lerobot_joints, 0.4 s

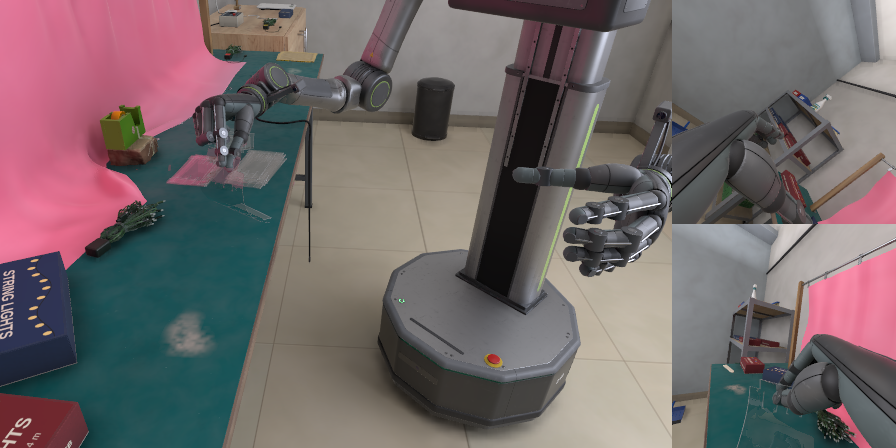R joints 15 10 92 52 -33 -12, 735 -174 880, 51 57 -64, 80 -3 60, 0, tips 18 47 149, 19 64 150, 7 53 77, -12 50 68, -26 49 62. L joints -3 22 112 4 -13 104, 638 343 989, 76 -64 2, -64 -76 -11, 114, tips 18 13 147, 25 -124 148, 5 -124 149, -15 -125 145, -33 -123 122. Torso joints 765. Camera 1132 518 1232, -59 -61 -52, -73 68 3
{"right_j1.pos": 14.9, "right_j2.pos": 9.7, "right_j3.pos": 92.0, "right_j4.pos": 52.5, "right_j5.pos": -32.7, "right_j6.pos": -12.2, "right_grip.pos": 0, "right_thumb_x.pos": 17.9, "right_thumb_y.pos": 46.5, "right_thumb_z.pos": 149.3, "right_index_x.pos": 19.4, "right_index_y.pos": 63.5, "right_index_z.pos": 150.1, "right_middle_x.pos": 7.4, "right_middle_y.pos": 53.3, "right_middle_z.pos": 76.8, "right_ring_x.pos": -11.9, "right_ring_y.pos": 50.5, "right_ring_z.pos": 68.2, "right_little_x.pos": -26.0, "right_little_y.pos": 49.2, "right_little_z.pos": 62.1, "left_j1.pos": -3.0, "left_j2.pos": 21.9, "left_j3.pos": 112.0, "left_j4.pos": 3.7, "left_j5.pos": -13.2, "left_j6.pos": 104.3, "left_grip.pos": 100, "left_thumb_x.pos": 17.9, "left_thumb_y.pos": 12.6, "left_thumb_z.pos": 147.0, "left_index_x.pos": 25.1, "left_index_y.pos": -124.1, "left_index_z.pos": 148.4, "left_middle_x.pos": 4.7, "left_middle_y.pos": -124.5, "left_middle_z.pos": 149.1, "left_ring_x.pos": -14.9, "left_ring_y.pos": -125.3, "left_ring_z.pos": 144.7, "left_little_x.pos": -33.4, "left_little_y.pos": -123.0, "left_little_z.pos": 122.4, "t1.pos": 764.5}

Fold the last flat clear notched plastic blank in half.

{"right_j1.pos": 10.9, "right_j2.pos": 9.3, "right_j3.pos": 94.5, "right_j4.pos": 60.3, "right_j5.pos": -29.2, "right_j6.pos": -21.2, "right_grip.pos": 0, "right_thumb_x.pos": 18.9, "right_thumb_y.pos": 57.4, "right_thumb_z.pos": 146.1, "right_index_x.pos": 21.4, "right_index_y.pos": 53.8, "right_index_z.pos": 147.4, "right_middle_x.pos": 7.4, "right_middle_y.pos": 53.1, "right_middle_z.pos": 77.1, "right_ring_x.pos": -12.6, "right_ring_y.pos": 50.5, "right_ring_z.pos": 68.6, "right_little_x.pos": -25.4, "right_little_y.pos": 48.7, "right_little_z.pos": 62.4, "left_j1.pos": -3.0, "left_j2.pos": 21.9, "left_j3.pos": 112.1, "left_j4.pos": 3.6, "left_j5.pos": -13.3, "left_j6.pos": 104.5, "left_grip.pos": 100, "left_thumb_x.pos": 17.9, "left_thumb_y.pos": 12.6, "left_thumb_z.pos": 147.0, "left_index_x.pos": 25.1, "left_index_y.pos": -124.1, "left_index_z.pos": 148.4, "left_middle_x.pos": 4.7, "left_middle_y.pos": -124.5, "left_middle_z.pos": 149.1, "left_ring_x.pos": -14.9, "left_ring_y.pos": -125.3, "left_ring_z.pos": 144.7, "left_little_x.pos": -33.4, "left_little_y.pos": -123.0, "left_little_z.pos": 122.4, "t1.pos": 764.5}
